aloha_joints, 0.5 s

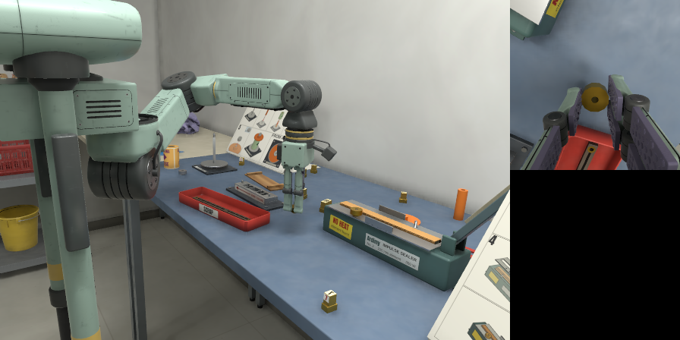R joints -52 110 76 124 66 90 -15, 587 -96 934, 0 0 -100, -86 -51 0, 25. Torso joints 617. Base. Camera 17 -745 1246, 55 79 -27, 82 -56 2
[-0.905, 1.913, 1.325, 2.166, 1.155, 1.572, -0.267, 0.21, 0.617, 0.000, 0.000, 0.000]

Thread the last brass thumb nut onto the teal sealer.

[-0.690, 1.970, 1.299, 1.920, 1.106, 1.669, -1.145, 0.14, 0.619, 0.000, 0.000, 0.000]
